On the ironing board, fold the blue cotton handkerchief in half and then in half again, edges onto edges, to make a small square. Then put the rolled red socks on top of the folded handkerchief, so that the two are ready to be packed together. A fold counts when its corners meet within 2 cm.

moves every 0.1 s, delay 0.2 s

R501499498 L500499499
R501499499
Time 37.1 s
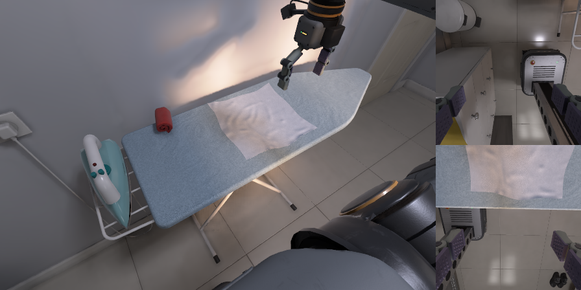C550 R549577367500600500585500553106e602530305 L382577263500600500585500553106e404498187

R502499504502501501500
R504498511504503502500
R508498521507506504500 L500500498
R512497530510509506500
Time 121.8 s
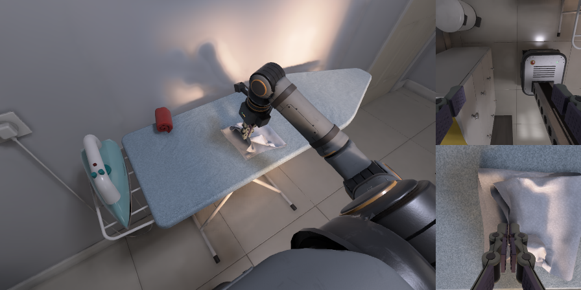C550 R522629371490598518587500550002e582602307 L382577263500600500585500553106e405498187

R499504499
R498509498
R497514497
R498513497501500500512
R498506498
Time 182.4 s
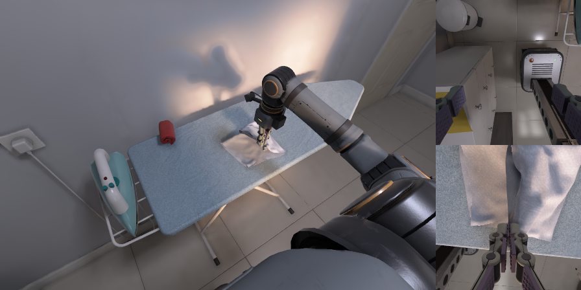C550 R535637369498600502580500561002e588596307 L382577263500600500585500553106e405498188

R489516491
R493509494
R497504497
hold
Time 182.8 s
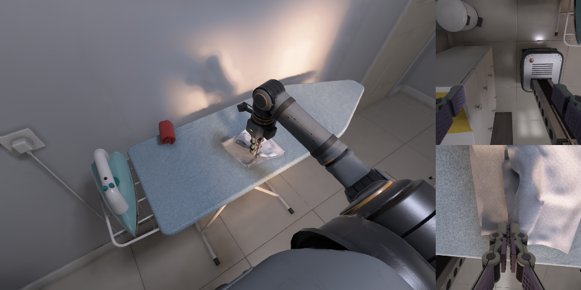C550 R530644366498600502580501560002e582604303 L382577263500600500585500553106e405498187

hold
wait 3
R502499499
hold
hold
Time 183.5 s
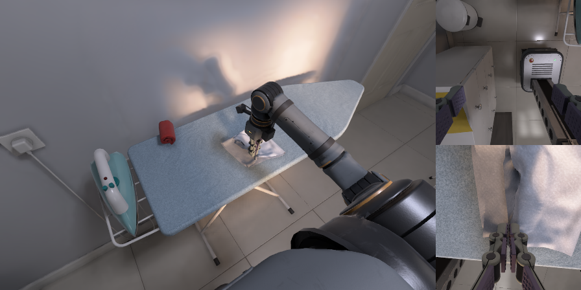C550 R529645365498600502580501560002e581605303 L382577263500600500585500553106e405498187

hold
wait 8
R498502497
R495506494501499500500
R492509492
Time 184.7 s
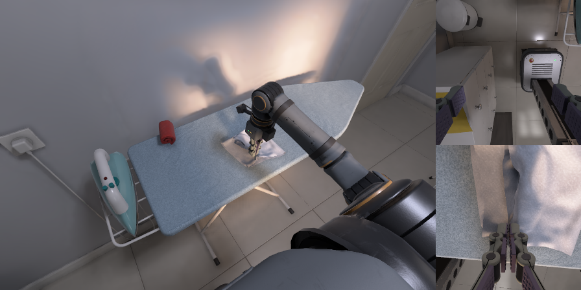C550 R530645365498600502580500560002e581605303 L382577263500600500585500553106e405498187

R492510491
R493510492500499500500
R494510493500499500510
R497506496500499500508
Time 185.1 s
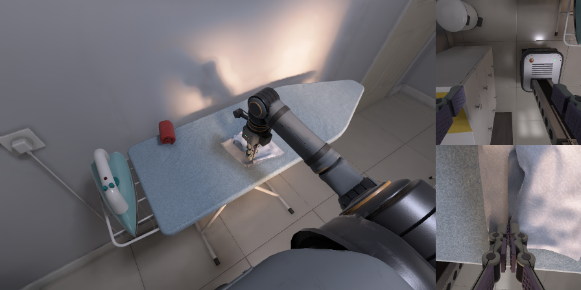C550 R527648363498600503580500560002e579608300 L382577263500600500585500553106e405498187

hold
R500499499
R500499499500500500507
R500498499
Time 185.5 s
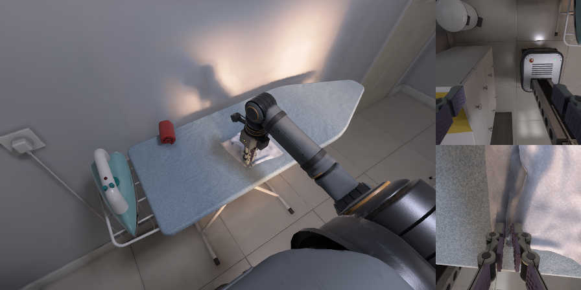C550 R526650362498600503579500561009e577611299 L382577263500600500585500553106e405498187

R500496499
R501490499
R502484500500500500497
R504479502
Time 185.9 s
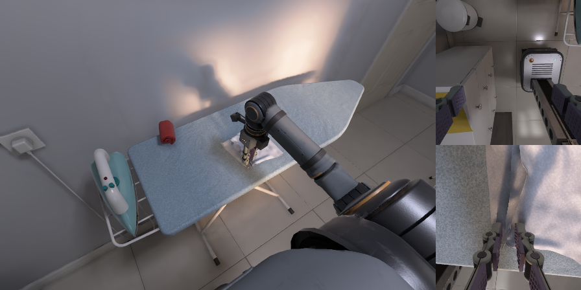C550 R526650362498600503579500561016e577611299 L382577263500600500585500553106e405498187

R505477504500500500494
R507479506
R507483507
R506490504
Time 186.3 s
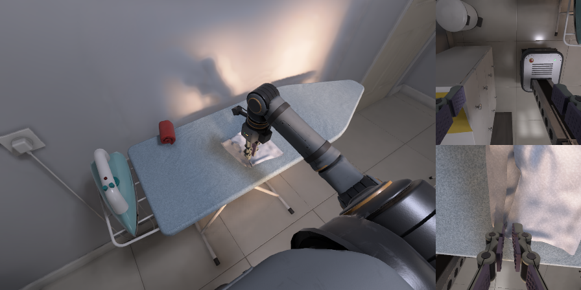C550 R527644363498600503579500561010e579608302 L382577263500600500585500553106e405498187

hold
hold
hold
R498501506
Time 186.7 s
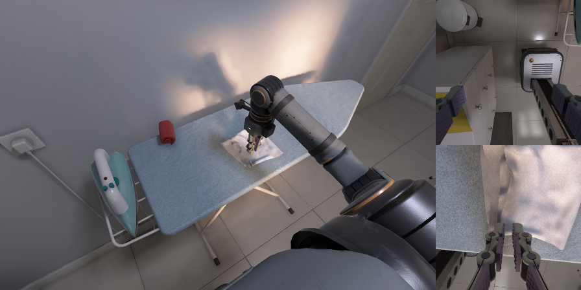C550 R528640365498600503579500561010e581604304 L382577263500600500585500553106e405498187

R496503515500501501500
R493506527501501501500
R491508535
R490512535501501500500
R491515529499501499500
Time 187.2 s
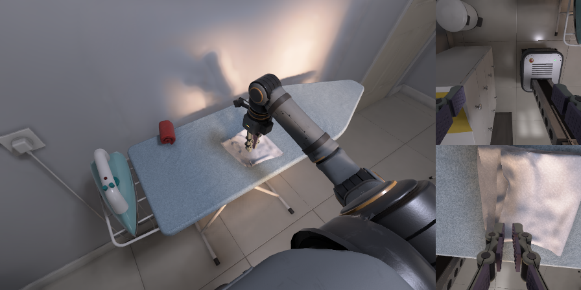C550 R527641368497600502579501561010e576607306 L382577263500600500585500553106e405498188

R494518518498501498500
R497519510498500497500
R499517504499500498500
R500514501
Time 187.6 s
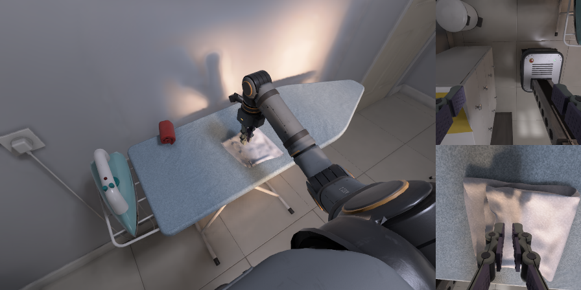C550 R524646380498600501580501560010e563609310 L382577263500600500585500553106e405498187

hold
hold
R498500497
R495500495500499500500
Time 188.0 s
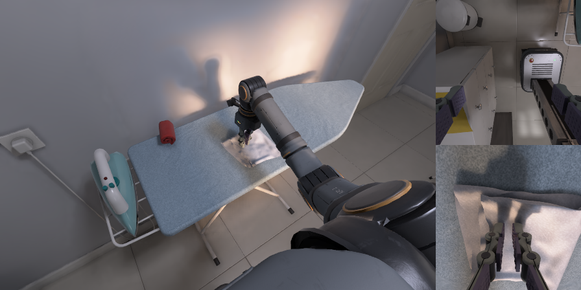C550 R524652381500600499580501560010e559611310 L382577263500600500585500553106e405498187

R493500493
R492500492500498500500
R492500492
R492500493
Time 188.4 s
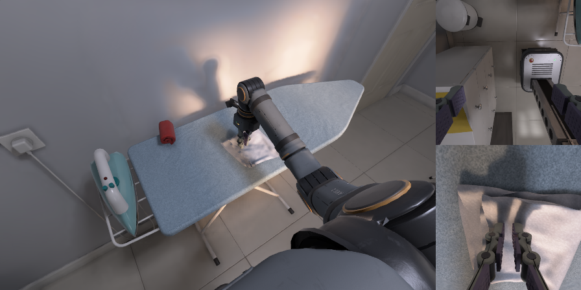C550 R522652380500600500580500560010e558611309 L382577263500600500585500553106e405498187

R495500495500499500500
R497499497
R500495498
R500490499
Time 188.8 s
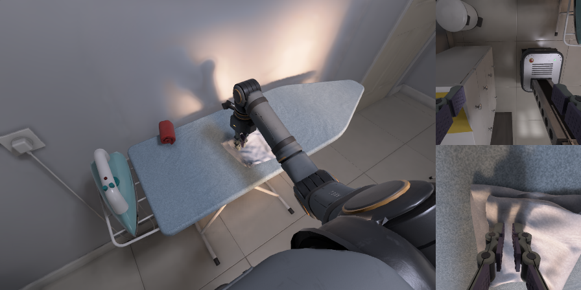C550 R520652378500600500579500561010e557613308 L382577263500600500585500553106e405498187

R502483498500500502500
R504480495501500504500
R508478489502500505500
R511479483502500505503
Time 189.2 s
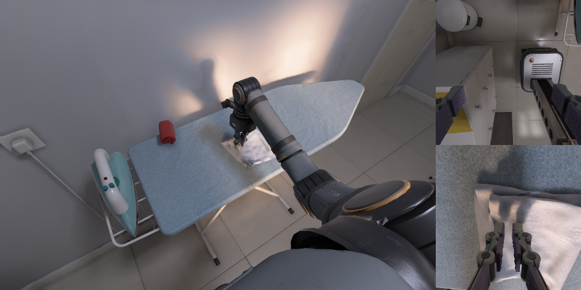C550 R519650378500600500579500562010e557612308 L382577263500600500585500553106e405498187

R513483477502500502503
R513488473502500499497
R511493475
R509495481501500498500
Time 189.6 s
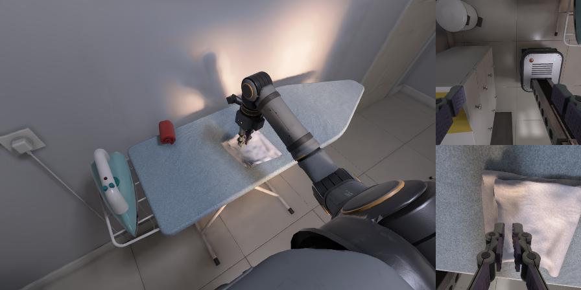C550 R522642373495600503578503562012e569609307 L382577263500600500585500553106e405498187

R506497489
hold
hold
hold
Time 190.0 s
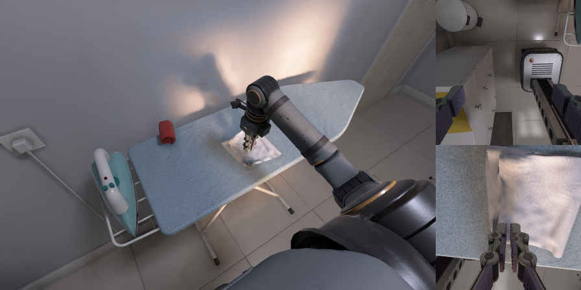C550 R525640366497600505579499562005e577607304 L382577263500600500585500553106e405498188

hold
hold
R498500505
R496502513
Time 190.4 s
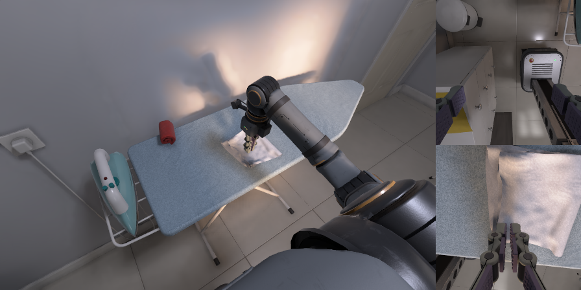C550 R526640366497600504579500562005e578607304 L382577263500600500585500553106e405498187

R492503524
R490504532
R488505536
R488507536
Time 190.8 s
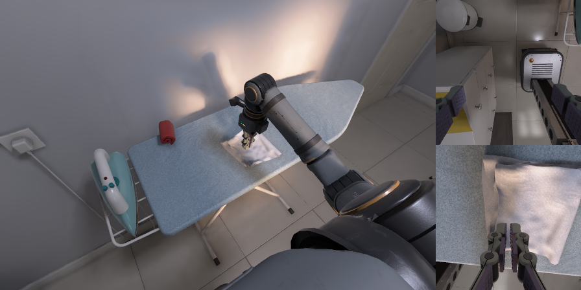C550 R524641371497600504579500562005e572609306 L382577263500600500585500553106e405498188

R490511530499500499500
R493515522498500498500
R496517513498500497500
R497517508498500498500
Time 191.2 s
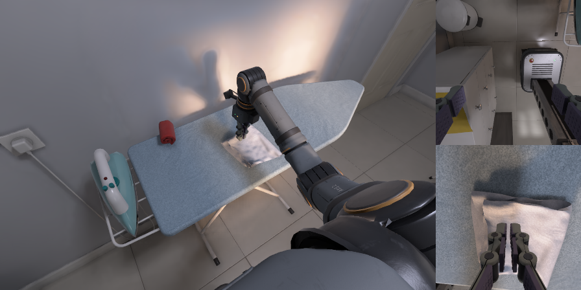C550 R520644383497600502578501562005e559609311 L382577263500600500585500553106e405498187

R499515503
R500512501
hold
R501503499
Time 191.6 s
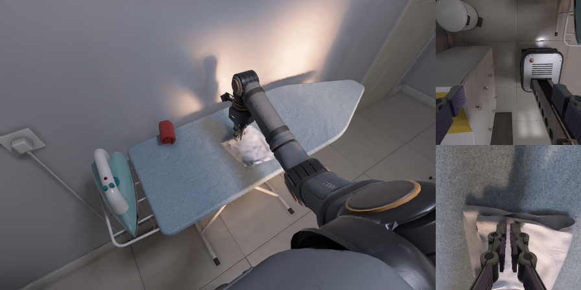C550 R519650386499600499579501562005e552609314 L382577263500600500585500553106e405498187

R499500498
R496500497
R494500496
R493500495
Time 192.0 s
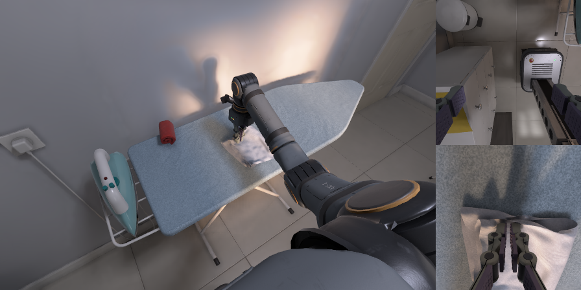C550 R519652386499600500579501562005e552609313 L382577263500600500585500553106e405498187

R493500495
R494500495
R496500496
R498499498
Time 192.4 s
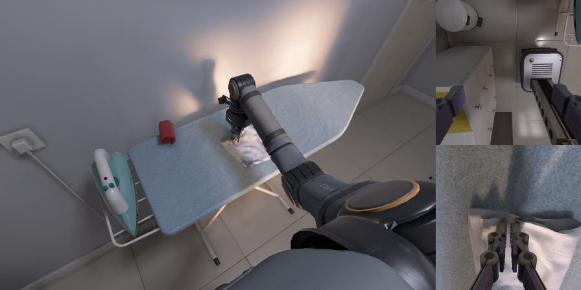C550 R516652385500600500579500562005e550610313 L382577263500600500585500553106e405498187

R500495499
R500489499
R500483500501500501500
R499479500501500503504
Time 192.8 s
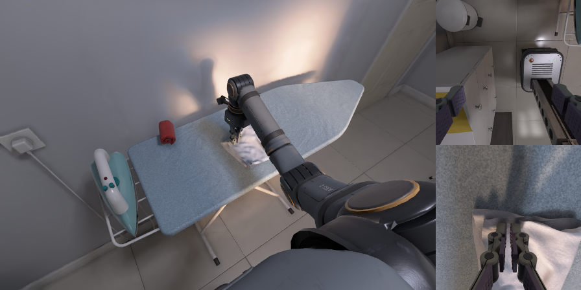C550 R515651384500600500579501562005e549610312 L382577263500600500585500553106e405498187

R496475500502500505500
R492472500503500507519
R485470499505500507500
R479470499506500507527
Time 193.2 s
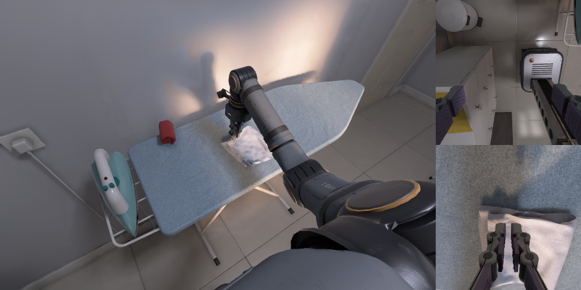C550 R514644385496600501579502562009e551609313 L382577263500600500585500553106e405498187

R475471499508500506500
R474473500508500505510
R479478500507501504500
R485483499504501503500
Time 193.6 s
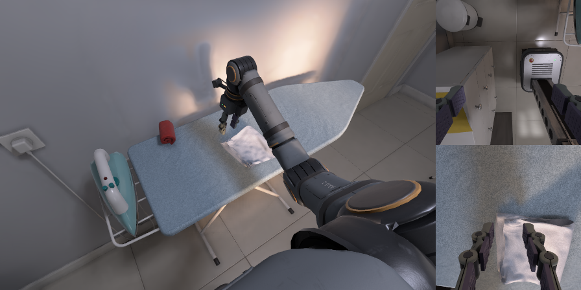C550 R507634385488599509578504562041e551609314 L382577263500600500585500553106e405498187

R492491499502500502500
R497496499
hold
hold
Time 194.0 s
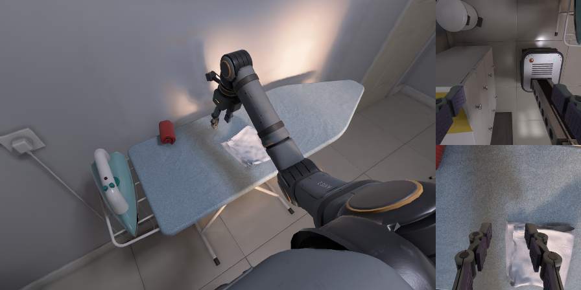C550 R502629385485598514579503562045e548609314 L382577263500600500585500553106e405498187

R508501503499500499496
R516504506498500498487
R528508513496500496500
R536512517494500494478
R543513520493500493500
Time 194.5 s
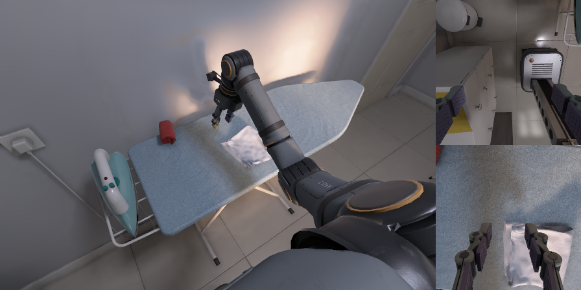C550 R504629386486598513578503562044e549609315 L382577263500600500585500553106e405498187

R545514521493500492489
R543515520493500492500
R538517517494500493500
R529520512
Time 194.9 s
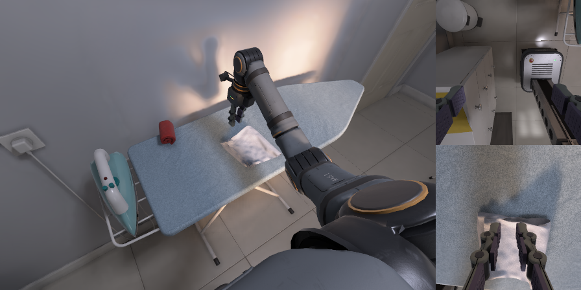C550 R515633391492599506578502562021e552604319 L382577263500600500585500553106e405498187

R519523506
R508524501
R501522498
R497519497500500499500
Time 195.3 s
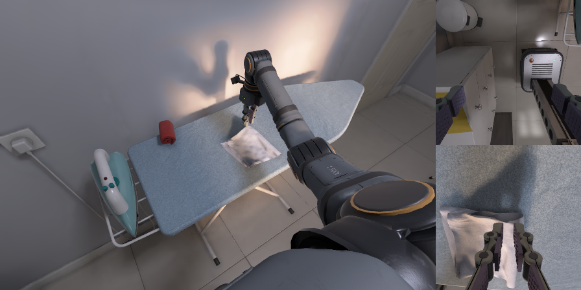C550 R527640398499600499579501562014e553600322 L382577263500600500585500553106e405498187

R497517497
R498514497
R499511498
R499506498
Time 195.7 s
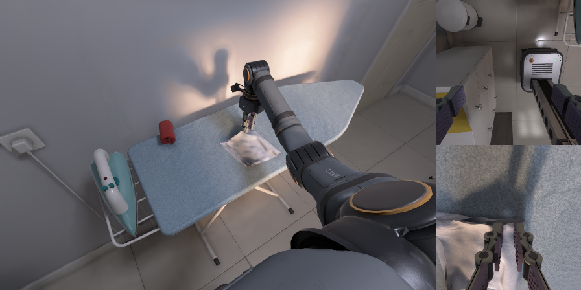C550 R528649397500600499579501562014e552602321 L382577263500600500585500553106e405498187

R500503498
hold
R501501499
R501496499
